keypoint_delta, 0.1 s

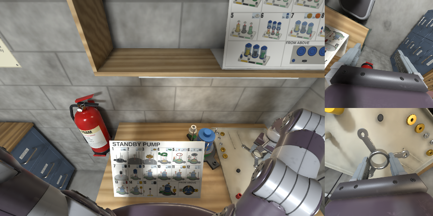R 499 690 373, 1 100 1, -68 -1 73, 53. L -384 589 118, 0 100 0, -96 0 -28, 94. Base. Camera 805, 0 69 72, 100 0 0

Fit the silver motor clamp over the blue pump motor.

R459469514495501510502500489 L500500500500500500500500500 B500500500
